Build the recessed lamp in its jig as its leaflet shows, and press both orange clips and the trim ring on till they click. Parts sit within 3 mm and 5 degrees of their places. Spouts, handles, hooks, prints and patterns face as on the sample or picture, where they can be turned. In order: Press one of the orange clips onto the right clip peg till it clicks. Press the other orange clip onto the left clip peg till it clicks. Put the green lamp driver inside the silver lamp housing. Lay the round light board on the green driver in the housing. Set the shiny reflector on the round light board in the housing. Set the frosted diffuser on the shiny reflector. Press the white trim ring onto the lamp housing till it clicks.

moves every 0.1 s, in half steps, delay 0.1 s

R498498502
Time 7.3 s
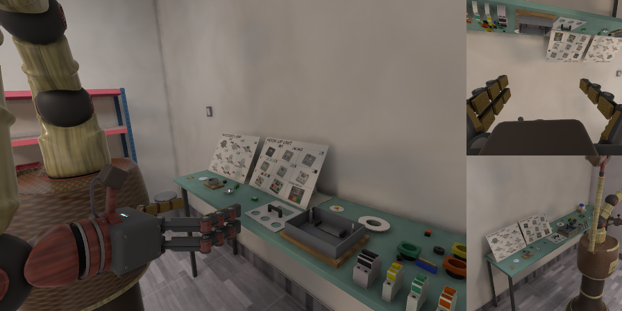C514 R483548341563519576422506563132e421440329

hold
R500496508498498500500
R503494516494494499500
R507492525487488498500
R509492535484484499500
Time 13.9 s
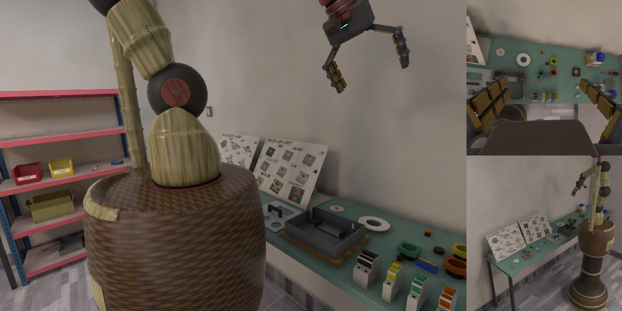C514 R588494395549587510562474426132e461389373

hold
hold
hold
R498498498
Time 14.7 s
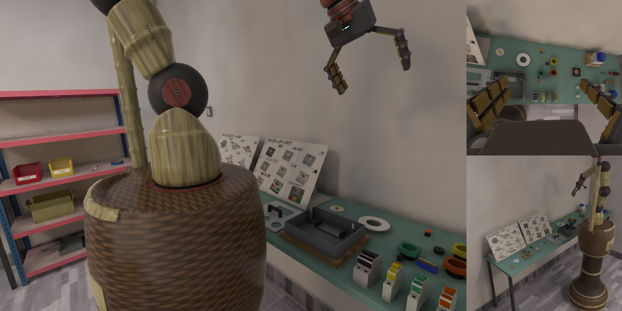C514 R588496395549587510562474426132e461391373

R498530498e500536500
R497538496e502542502
R498546498e504544501
R500552498e508544500
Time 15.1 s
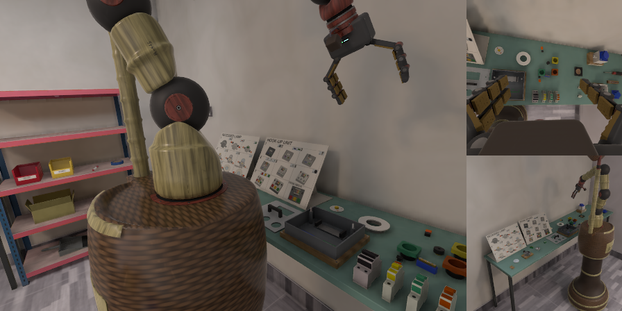C514 R588503395549587510562474426132e461399373

R498550498e508544500
R497542496e504542501
R498538498e502542500
R498538498e504542501
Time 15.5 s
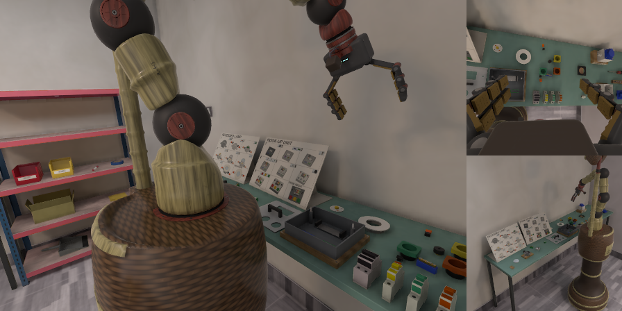C514 R588514395549587510562474426132e462408373

R498538498e504542499
R500538498e504542501
R500538498e502542500
R500538498e502542500
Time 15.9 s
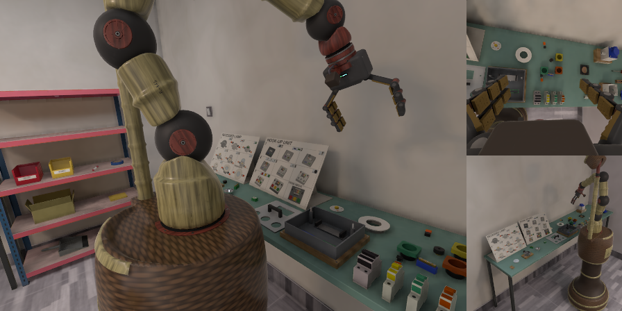C514 R588521395549587510562474426132e462415373

R498540498e502542500
R497540496e502542500
R497540496e502542500
R498538498e502542500
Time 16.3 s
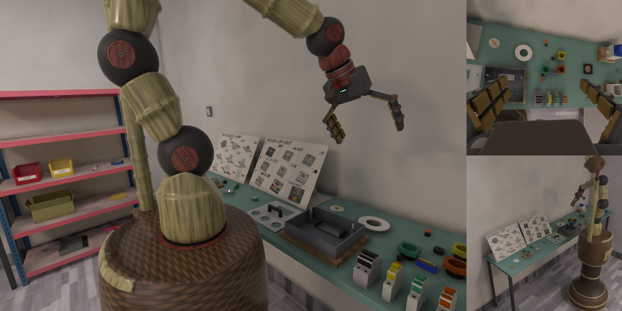C514 R588531395549587510562474426132e462425373

R498538498e504542501
R500538498e504540501
R500536498e502540500
R498536498e502542500
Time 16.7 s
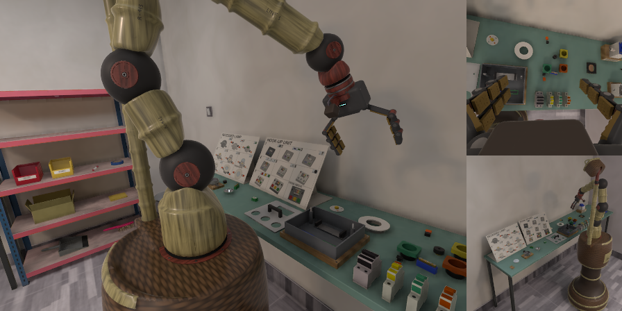C514 R588539395549587510562474426132e462434373

R498536498e502542500
R498538498e502540500
R500538498e504540501
R500538498e504540501
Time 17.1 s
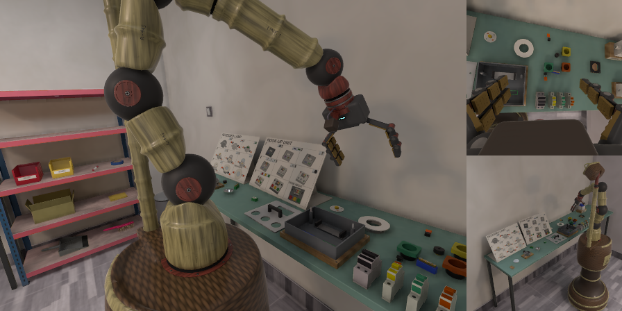C514 R588547395549587510562474426132e462442373

R498538498e502540500
R498538498e502540500
R498540498e504540501
R500538498e504540501
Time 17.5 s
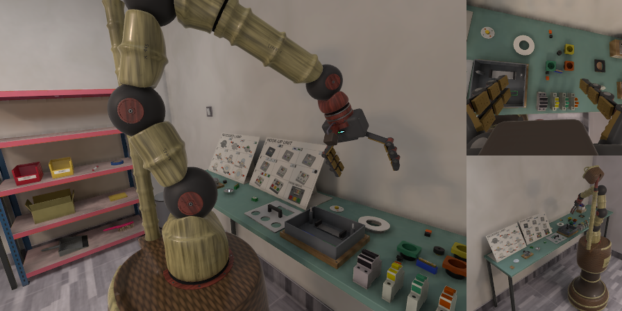C514 R588556395549587510562474426132e462450373

R500536498e502540500
R498534498e500540500
R498536498e502540500
R498536498e502540500
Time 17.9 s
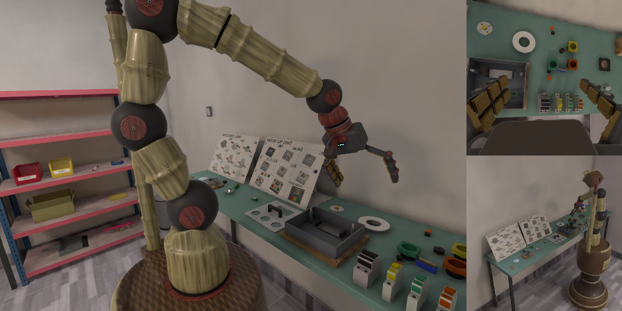C514 R588564395549587510562474426132e462458373

R500538498e504540501
R500536498e502540500
R498538498e502540500
R498536498e502540500
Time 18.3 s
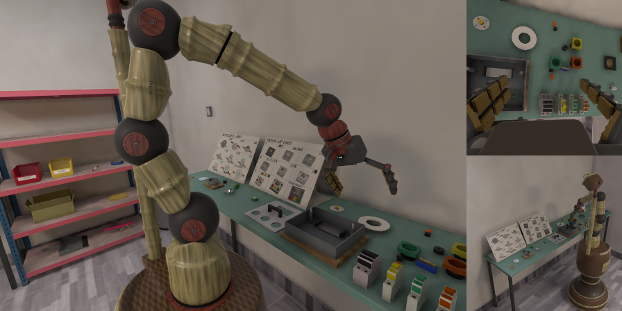C514 R588572395549587510562474426132e462467373

R498536498e502538500
R500534498e502538500
R500530498e500538500
R500524498e498538500
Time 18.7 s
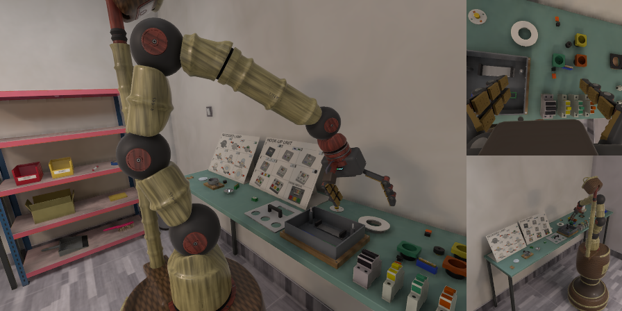C514 R588580395549587510562474426132e462475373

R498516498e498526500
R498508498e500516500
Re500504500
hold
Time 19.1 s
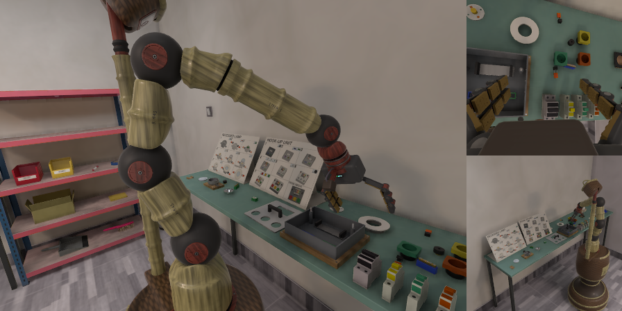C514 R588583395549587510562474426132e461479373

hold
R511488494499500506460
R528478488496500513460
R559478478494500522460
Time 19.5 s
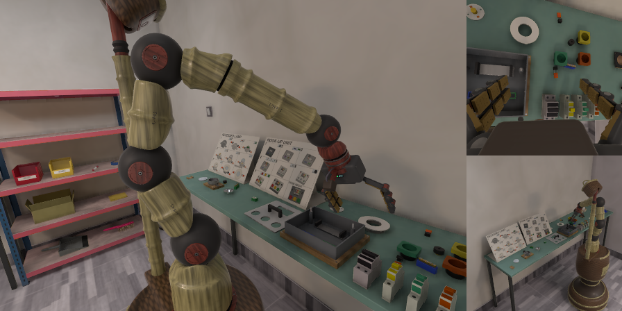C514 R589582394547588510562475426132e465478374

R582492470491502528500
R589524466490502533460
R577554468491502534460
R552584475492502534460
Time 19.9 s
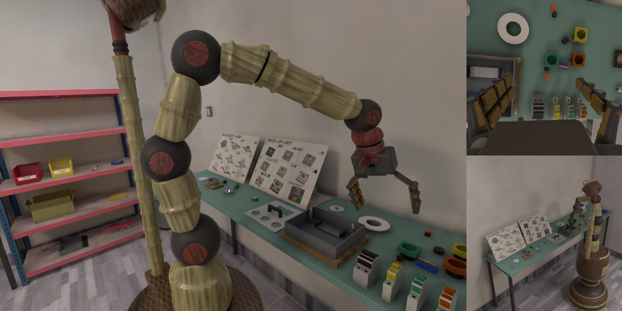C514 R605583389527596504567484427111e493480377

R530594486494500532460
R511590494495500525460
R502570498498500521460
R496546499498502513460
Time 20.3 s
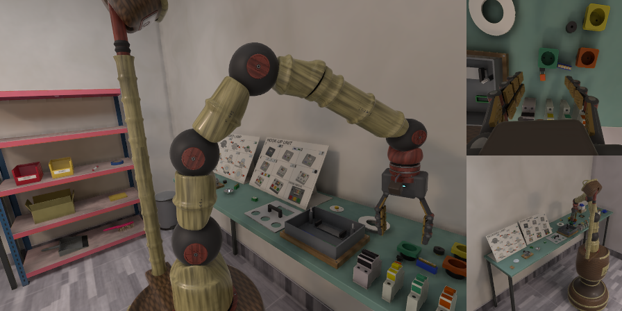C514 R612602386505600501568497427074e515487378

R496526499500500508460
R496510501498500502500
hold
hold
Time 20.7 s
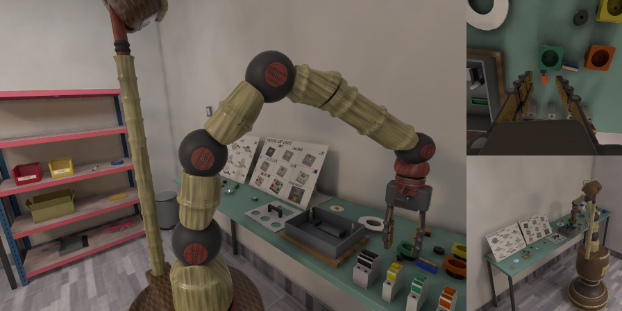C514 R611607386500600500568500427038e519489379

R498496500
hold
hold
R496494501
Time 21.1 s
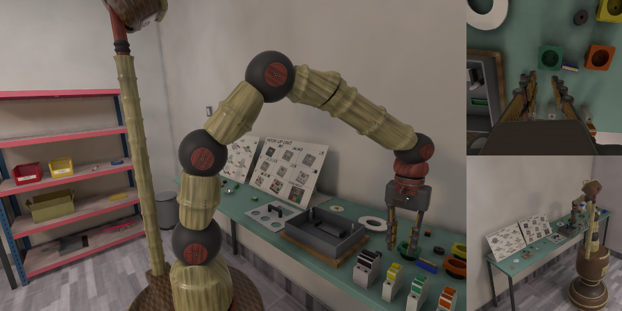C514 R611607386500600500568500427030e519489379

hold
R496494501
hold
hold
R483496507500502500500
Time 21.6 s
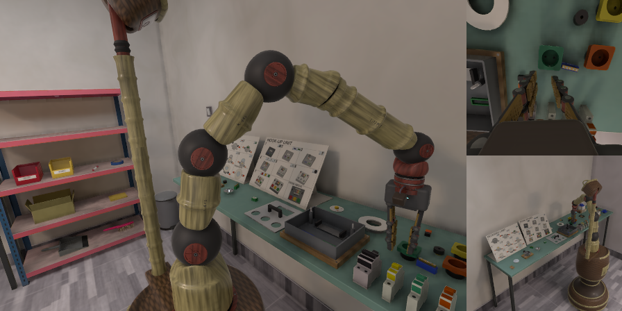C514 R611607386500600500568500427030e518489379

R467498517500504500500
R454500523500506500500
R452504524500508500500
R454510523500510500500
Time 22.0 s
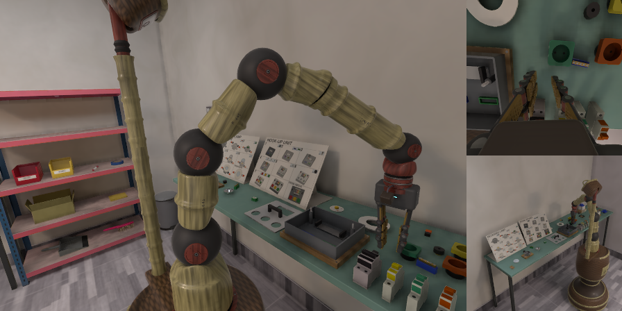C514 R604608390500600500565500424030e513487380

R457518521500512500500
R467526517500512500500
R479530508502512500500
R491526504
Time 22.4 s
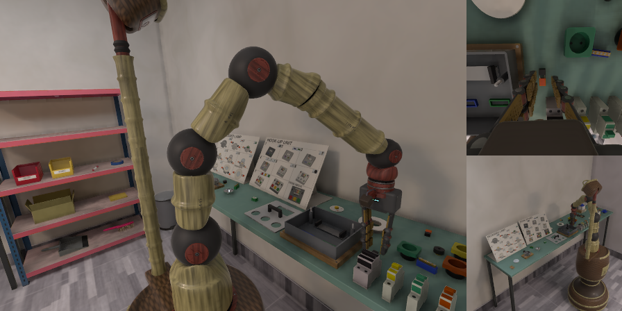C514 R597613393500600500559500419030e510486381

R496520501
R496518501
R498516500500500500477
R498510500
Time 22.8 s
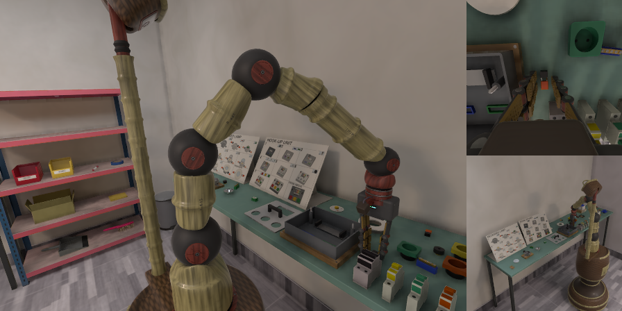C514 R597618394500600500558500418030e512488381

hold
hold
R498504498
hold
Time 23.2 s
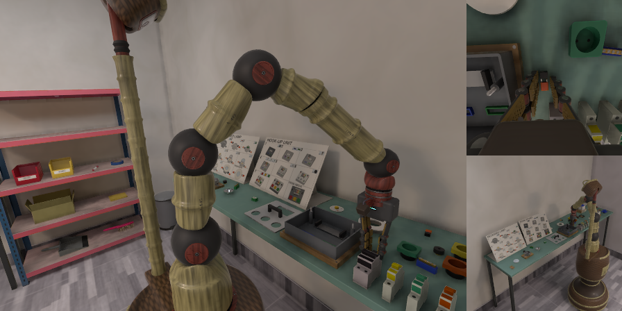C514 R597618394500600500558500418015e512488381

hold
R496484501500498498500
R496462501501496494500
R495430505503492483500
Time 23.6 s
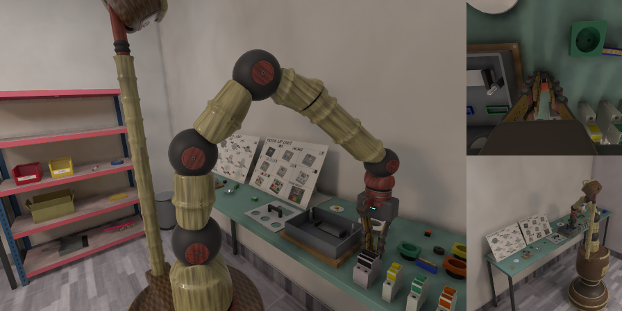C514 R597615394502600500559499419015e510487381

R490410510505486473500
R482398524506482466500
R474398536505480464500
R465404548507480464500
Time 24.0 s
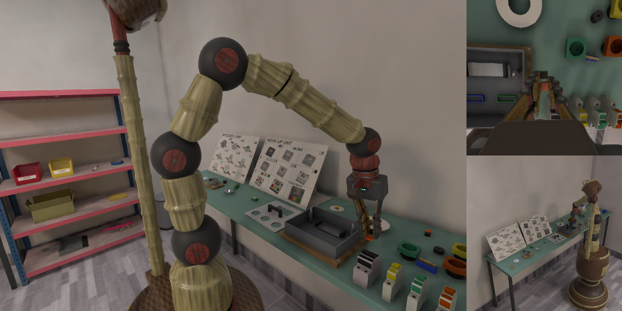C514 R594596398524597505566488426014e487480378

R458414557508478466500
R450424567508478470500
R445434574509478474500
R440444577509478482500
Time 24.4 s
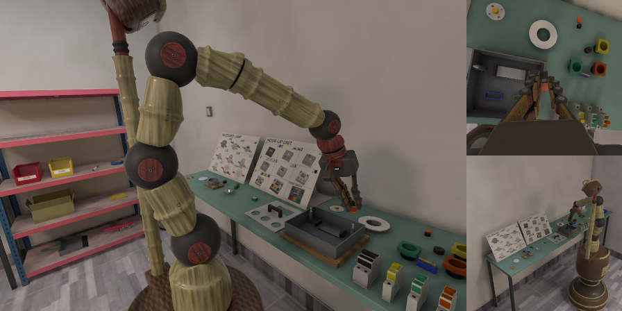C514 R584581412544589514572475435014e463478373

R436452580508478488500
R435460582507478495500
R435466584506478499500
R433470587504478501500
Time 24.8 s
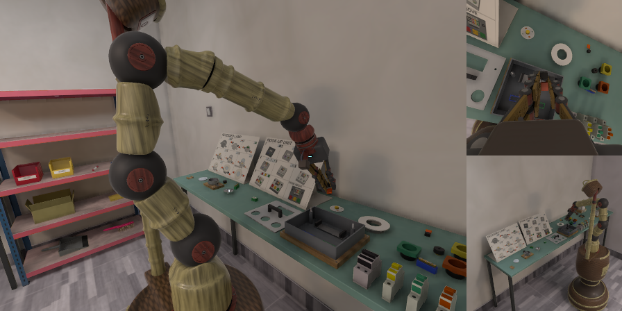C514 R571572428547585524579472446014e452479366

R432474587505476503500
R430480587505476503500
R430484587505478503500
R430486589503478504500
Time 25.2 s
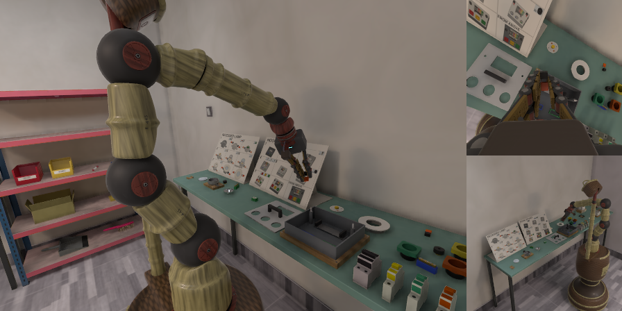C514 R558568447542585533587473458014e452479360

R430488587503476505500
R430492587503476505500
R430494589503476505500
R428494590503478504500
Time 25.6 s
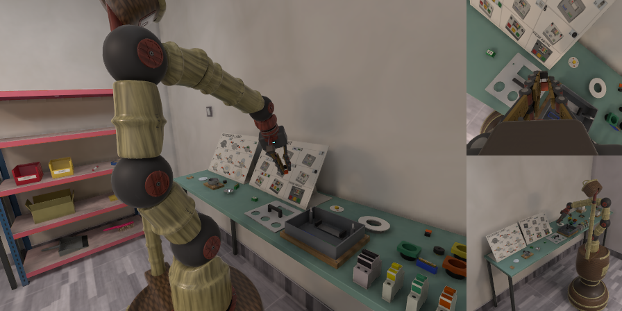C514 R545567462536585539592475470014e455479359

R428496590503478504500
R428498588503478504500
R430500587503476504500
R430500587503476504500
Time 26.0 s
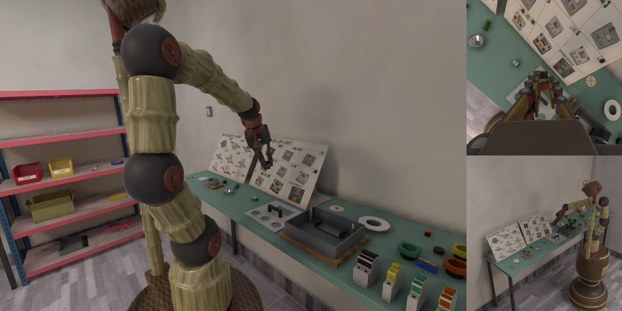C514 R531566481528585544596477484014e462478362

R430502587502478502500
R430504587502478502500
R430506587500478502500
R430506589500478502500
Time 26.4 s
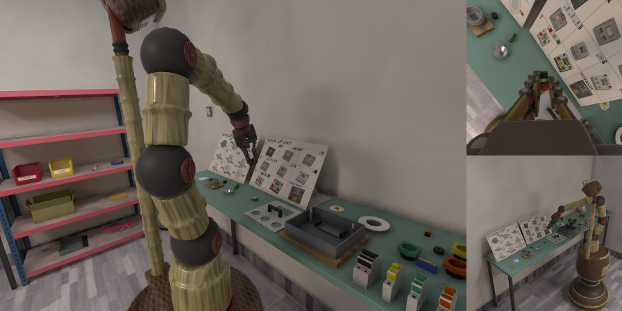C514 R517567499521585548597477499014e467477370

R430510589500478500500
R430514587500478500500
R431516585498478500500
R431518585496480501500
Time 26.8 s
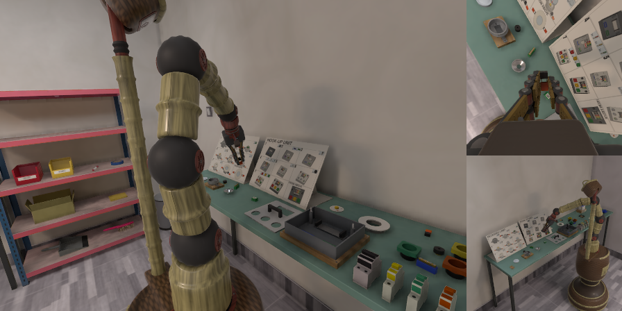C514 R501570519513586550596477515014e472478387

R433522585492480502500
R433528585486480501500
R433534583480478502500
R434544580474478501500
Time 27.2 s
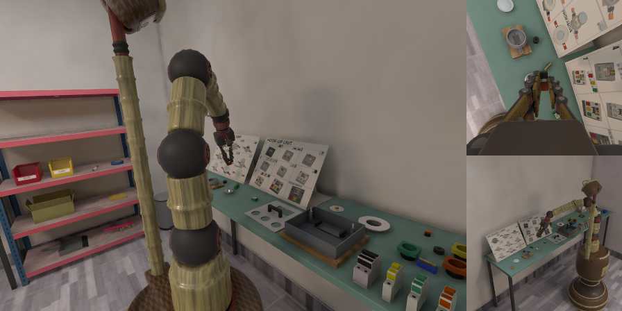C514 R487576537506590542593479531014e472482408

R437550576470478502500
R444562566465480501500
R450570557464480501500
R463578542465482501500
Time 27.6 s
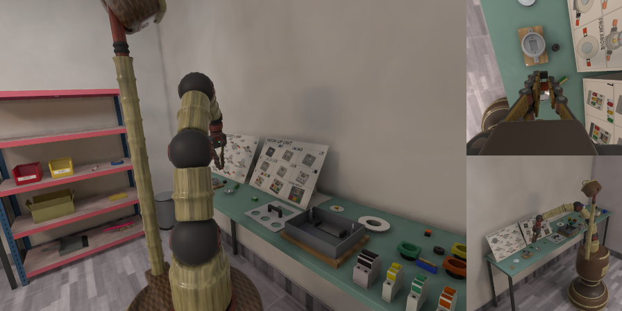C514 R475588551501598519587490548014e471494436

R475574527472482501500
R488562511478486502500
R494542501484490501500
R498520498
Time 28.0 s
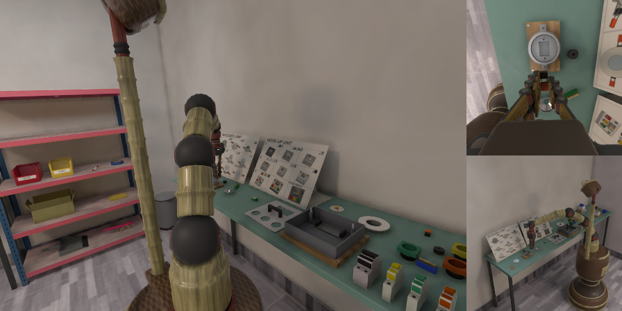C514 R472602556499600501582500558014e470506452

hold
hold
hold
hold
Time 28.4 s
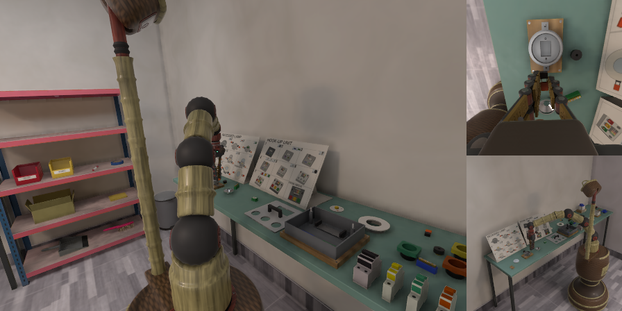C514 R472603556499600500581500558014e470507453

hold
R501496496
hold
hold
R501496496
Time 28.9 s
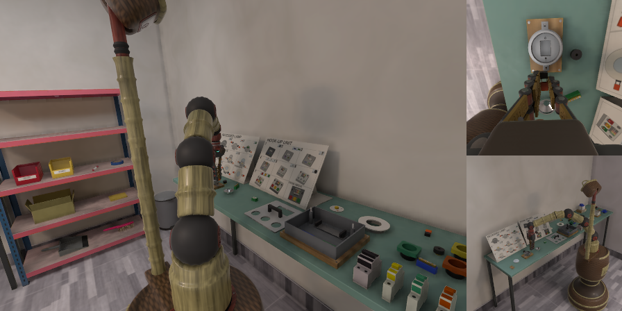C514 R472603556499600500581500558014e470507453

hold
hold
R502510502500502498500
R505524505498502498500
R503534504
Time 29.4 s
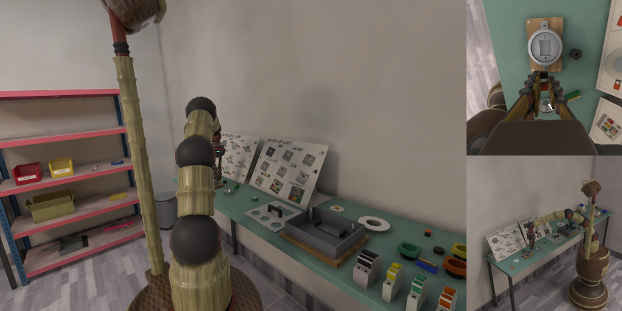C514 R472605556500600500582500558014e470509454

R500532500
R499524496
R499516496
R499514496
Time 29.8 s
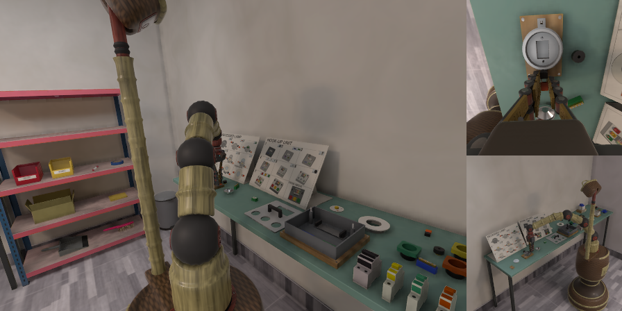C514 R473611557500600499582500557014e470511456

R499516496
R499516496
R501514496
R501516496
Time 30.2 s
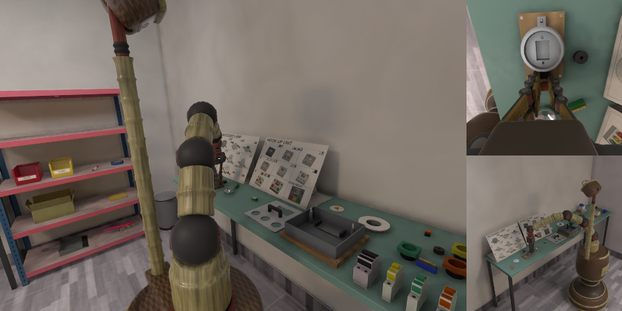C514 R473614557500600500582500557014e470511456

hold
hold
R499506496
R499498496498502498510
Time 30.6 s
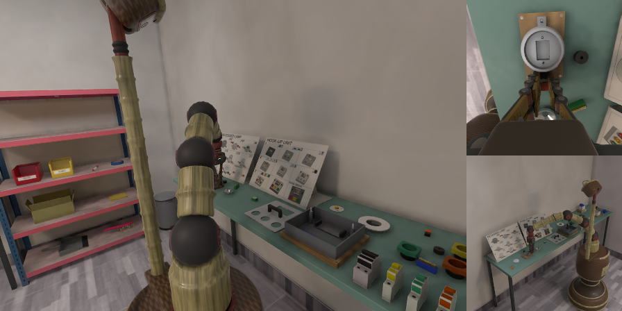C514 R473614557499600500582500558014e471512456

R499496496498502498509
hold
hold
hold
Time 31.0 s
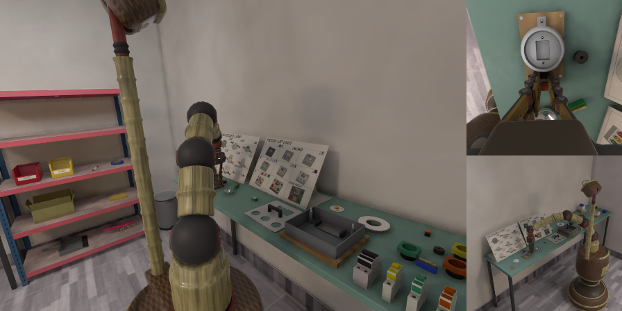C514 R472614557500600500582500557014e470511456

hold
hold
hold
R500492498
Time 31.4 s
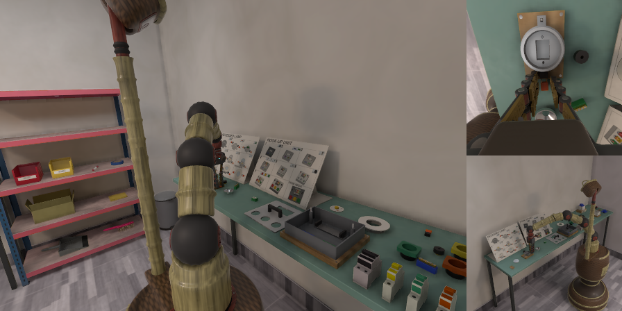C514 R473614556500600499582500557023e470511456

R500480498
R502464498
R503446495506502499500
R508438490512504500506
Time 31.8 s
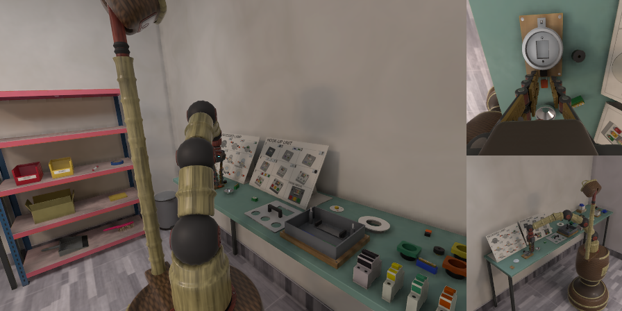C514 R473608557500600500583499556023e470509454

R522428479524508499500
R541424470535514499500
R562426455542518498500
R577440444544518497500
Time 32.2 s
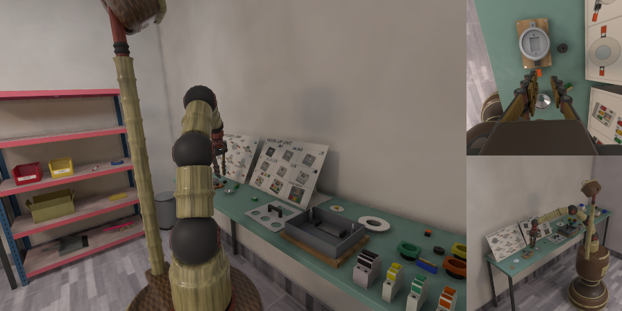C514 R481594551502597522587487548029e473494435

R586454438542518496500
R587462436538518495500
R589468436533518493500
R589472434527520493500
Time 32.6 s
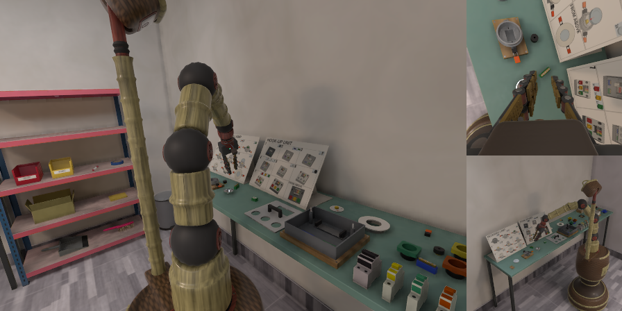C514 R498586539509587548591473531029e475484410

R590476431519520494500
R590480431511518496500
R592484431505518497500
R592486431502520498500
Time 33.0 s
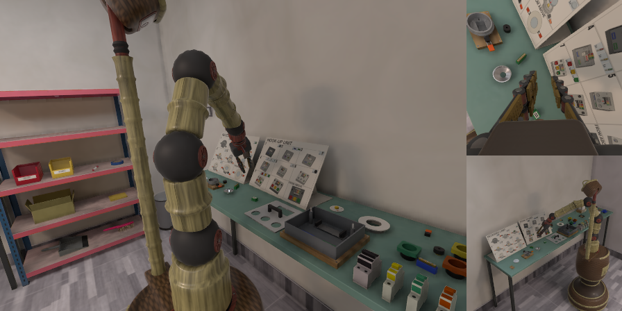C514 R517583525519581555594468515029e476481396

R592488431500520498500
R594488430500520498500
R594490428500520498500
R594490428500520498500
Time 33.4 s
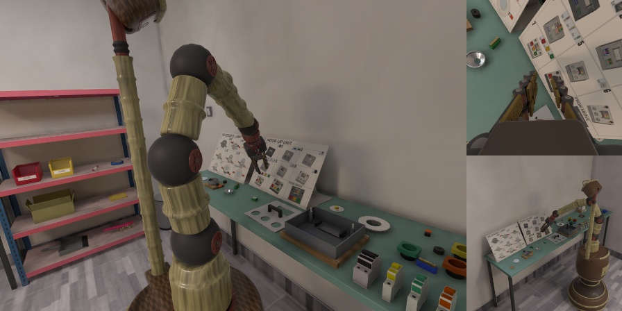C514 R536581511526580553595467502029e476480389

R594492428498520498500
R594492430498520498500
R594492430497520496500
R594494428497520496500
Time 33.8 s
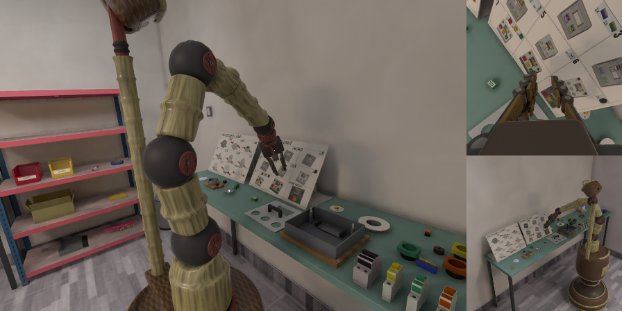C514 R555580497534581549594467490029e477479386

R594496428498520498500
R594496428498522498500
R594498430498522498500
R594498430498520498500
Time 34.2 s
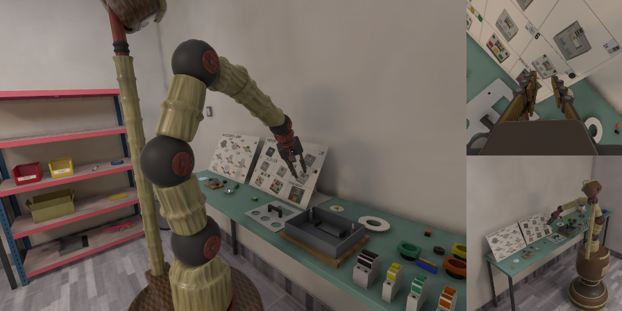C514 R574580482541581543591466477029e479479385

R594498428498520498500
R594500428498520498500
R594502428498520498500
R594502428498520498500
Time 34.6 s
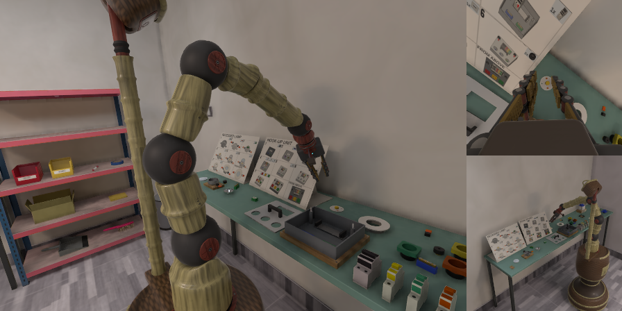C514 R593581468546581537587466465029e485480386

R594502428498520498500
R594504428498520500500
R594506428498520500500
R594508428498520502500
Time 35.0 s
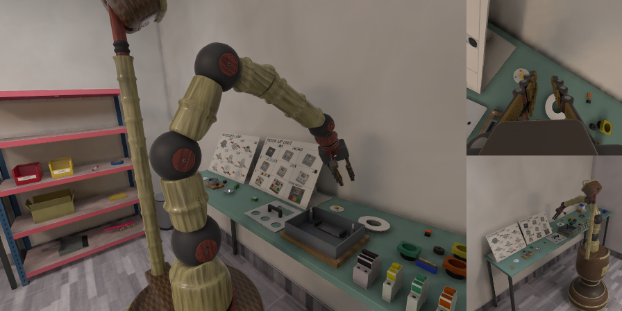C514 R611582454550581529582466454029e493482388

R594510430497520505500
R592512431496518509500
R590516431494518513500
R590520429492520520500
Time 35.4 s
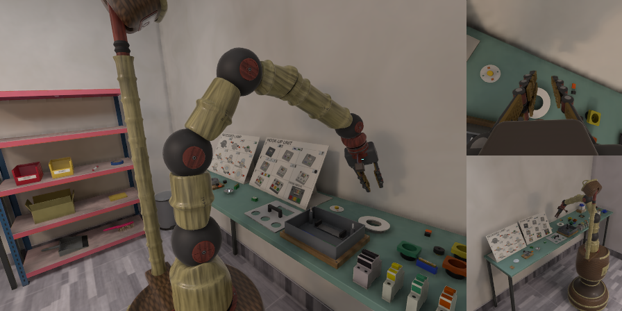C514 R630585440548585521578470445029e507485390

R588524430489520529500
R586528432488518533500
R581536435489518537500
R576544440489518539500
